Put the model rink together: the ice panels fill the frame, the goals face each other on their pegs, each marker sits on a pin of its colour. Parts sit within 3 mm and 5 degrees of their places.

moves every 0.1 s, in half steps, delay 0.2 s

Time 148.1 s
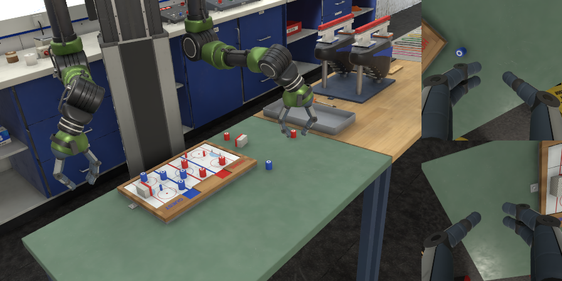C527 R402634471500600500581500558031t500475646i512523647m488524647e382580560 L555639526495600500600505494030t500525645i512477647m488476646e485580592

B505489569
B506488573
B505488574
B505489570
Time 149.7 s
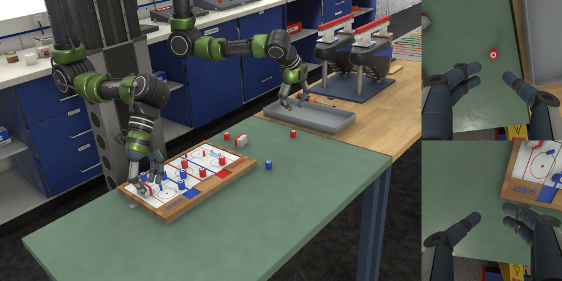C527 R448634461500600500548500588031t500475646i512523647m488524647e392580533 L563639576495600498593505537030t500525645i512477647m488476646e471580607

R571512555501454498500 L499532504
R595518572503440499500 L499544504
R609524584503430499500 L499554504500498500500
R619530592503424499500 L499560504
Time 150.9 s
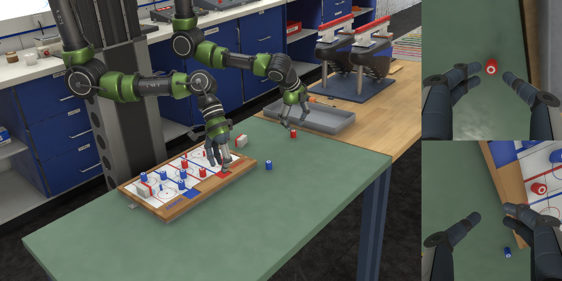C527 R497646498497600502451497587031t500475646i512523647m488524647e405580526 L563659577495600498592506538030t500525645i512477647m488476646e473580606

R620540590503446499500
R610538582504452500500
R593534570502460501500
R569528554502470501500
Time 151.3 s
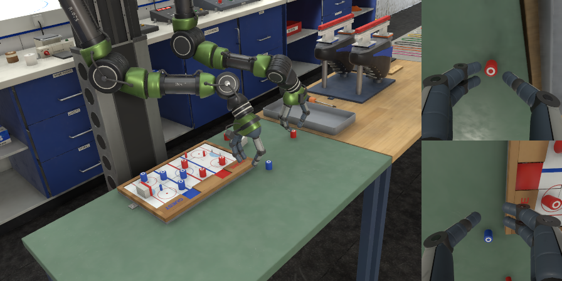C527 R518653514496600502424495565031t500475646i512523647m488524647e423577527 L563660577495600498592506538030t500525645i512477647m488476646e473580606

R546520537503480499500
R523510519503490499500
R508502507
hold
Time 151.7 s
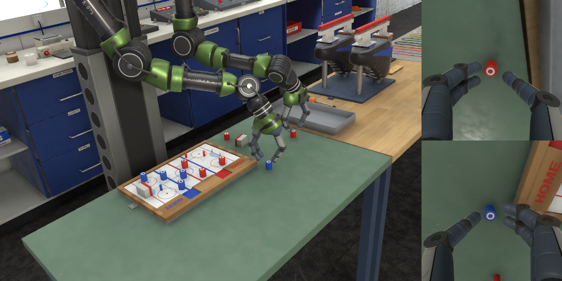C527 R531659524494600502413494549031t500475646i512523647m488524647e439571529 L563660577495600498592506538030t500525645i512477647m488476646e473580606

hold
hold
hold
hold
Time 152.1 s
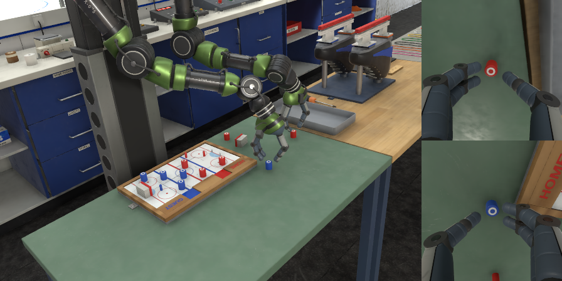C527 R533659525494600503412494546031t500475646i512523647m488524647e441570529 L563660577495600498592506538030t500525645i512477647m488476646e473580606

R496500499
hold
hold
R498498499
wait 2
R497502501
R497506501
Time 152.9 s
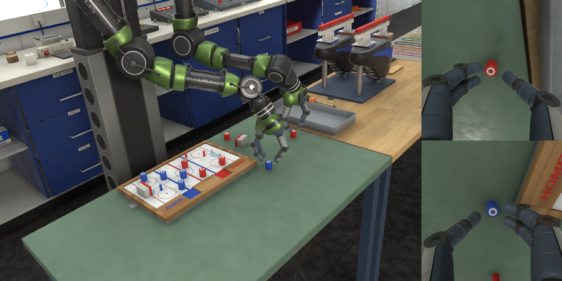C527 R533660525494600503412494546031t500475646i512523647m488524647e440570529 L563660577495600498592506538030t500525645i512477647m488476646e473580606

R497510501499498497500
R499512502
R497516501
R497518501500500500500
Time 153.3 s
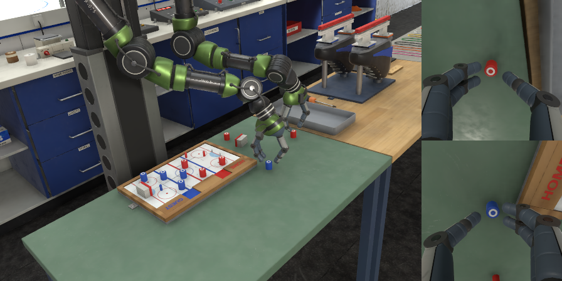C527 R533661525495600503411494546031t500475646i512523647m488524647e441570529 L563660577495600498592506538030t500525645i512477647m488476646e473580606

R498516499
R498514499
R498510499
hold
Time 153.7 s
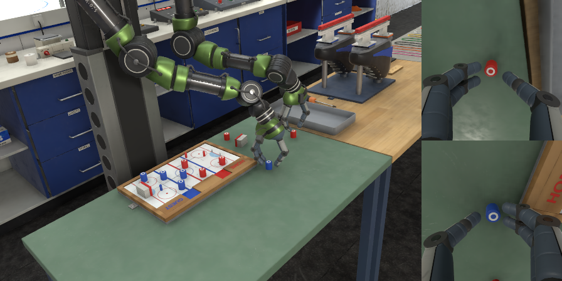C527 R533664525495600502411494546031t500475646i512523647m488524647e443569529 L563660577495600498592506538030t500525645i512477647m488476646e473580606

R497502501
hold
hold
hold
R496500499t500505500i500495500m500494500
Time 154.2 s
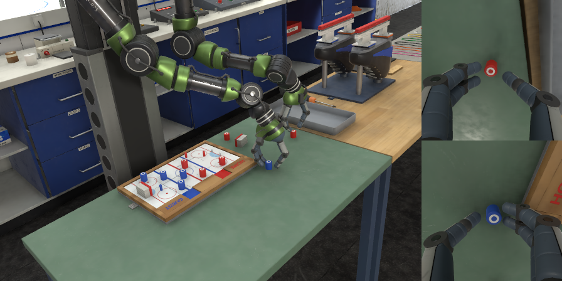C527 R533665526495600503411494546031t500475646i512523647m488524647e444569529 L563660577495600498592506538030t500525645i512477647m488476646e473580606

R496502499
Rt500505500
Rt500505500i500495500m500494500
Rt500505500i500495500m500494500
Rt500505500i500495500m500494500
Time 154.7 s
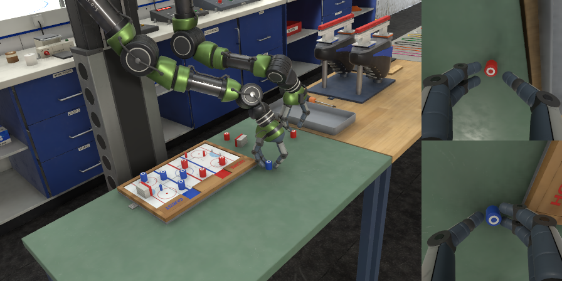C527 R533666525495600502411494546021t500480646i512519647m488518647e444568529 L563660577495600498592506538030t500525645i512477647m488476646e473580606

Rt500503500i500495500m500497500
Ri500499499m500498499
Rt500506497i500496498m500495497
R496496499t500511495i500493497m500491496
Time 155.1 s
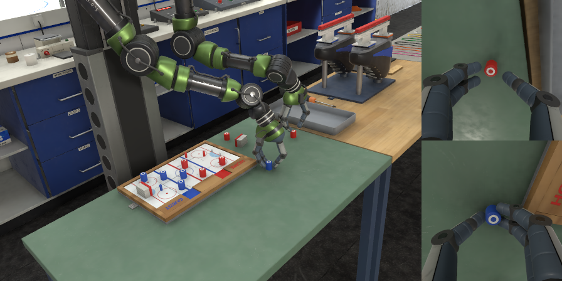C527 R533666525495600502411494546014t500484646i512515647m488514647e444568529 L563660577495600498592506538030t500525645i512477647m488476646e473580606

R492484499500502500500t500514494i500491497m500490496
R482470496500506500500t500512495i500490497
R457456488500512500500
R431446480500520500500
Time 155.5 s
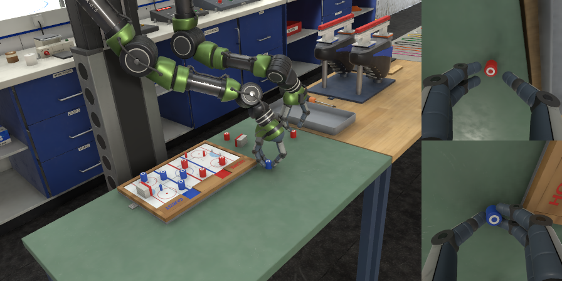C527 R533665525495600502412494546011t500486645i512515646m488513646e443569529 L563660577495600498592506538030t500525645i512477647m488476646e473580606

R395444471500532500500
R372446465500540500500
R355458460500548500500
R349470458500552500500
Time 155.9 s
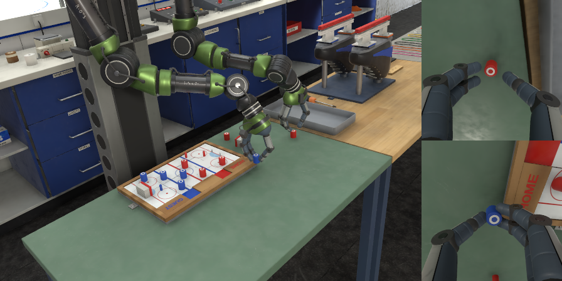C527 R520656522496600503419495558011t500486645i512514646m488513646e428575528 L563660577495600498592506538030t500525645i512477647m488476646e473580606

R345480457499554502500
R345486457499556502500
R344492456499560502500
R344496456500564500500
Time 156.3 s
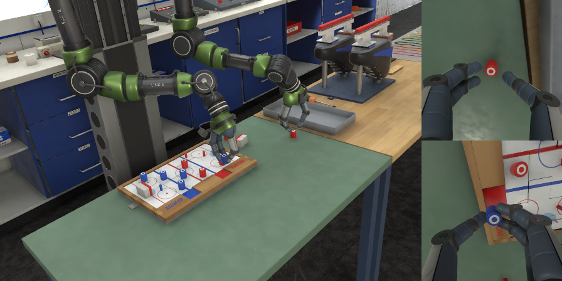C527 R495650514497600505440495580011t500486645i512514646m488513646e403580527 L563660577495600498592506538030t500525645i512477647m488476646e473580606

R344502456500568500500
R349508458499568502500
R362514463499566502500
R384520469499560502500
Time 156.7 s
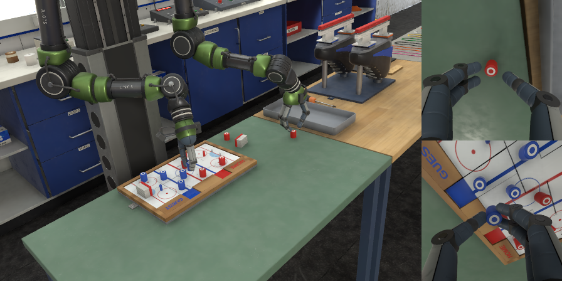C527 R468650507500600506474494596011t500486645i512514646m488513646e381579529 L563660577495600498592506538030t500525645i512477647m488476646e473580606

R414524478499548502500
R444524485499532502500
R471516493499516502500
R486508497t500510496i500490496
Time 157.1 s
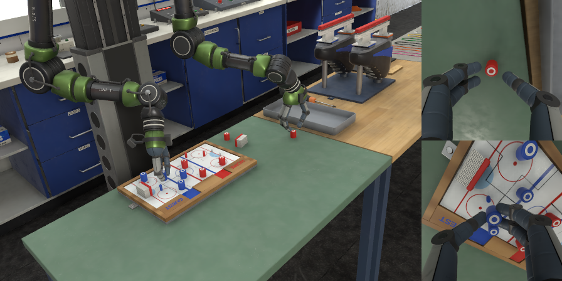C527 R449653501501600506508494599011t500486645i512514646m488513646e369575534 L563660577495600498592506538030t500525645i512477647m488476646e473580606

R496502499500502500500
hold
hold
hold
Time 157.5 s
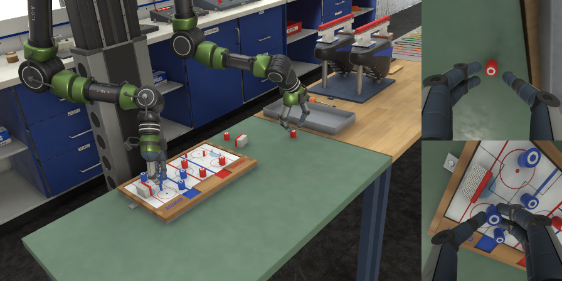C527 R446655500501600506513494599011t500486645i512514646m488513646e368575535 L563660577495600498592506538030t500525645i512477647m488476646e473580606

R501500503502500501500 L499502502499498502500
R502504501 L500506500
R502506501502500501500 L500510500
R500508500 L500512500
R499508502 L499512502
R499510502 L499512502
